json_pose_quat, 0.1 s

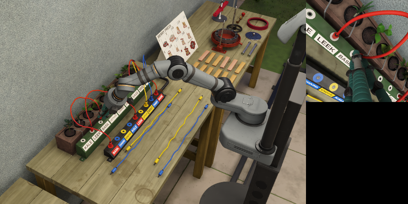R 732 310 133, 50 1 -87, 87 1 50, 16. Base. Camera -121 1398 1417, 35 -67 -66, -87 -49 3
{"arm": {"position": [0.732, 0.310, 0.133], "rotation": [0.179, 0.680, 0.686, 0.187], "gripper": 0.016}, "base": [0.000, 0.000, 0.000]}

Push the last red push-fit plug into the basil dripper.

{"arm": {"position": [0.732, 0.309, 0.131], "gripper": 0.006}}
